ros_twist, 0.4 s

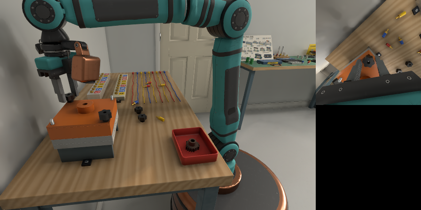R 618 297 143, 0 0 -100, -19 -98 0, 40. Camera 273 731 349, 14 -88 -45, -99 -15 -1

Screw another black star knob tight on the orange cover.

twist: {linear: {x: 0.002, y: -0.001, z: 0.002}, angular: {x: 0.00, y: 0.00, z: -1.23}}
gripper: {position: 0.004}
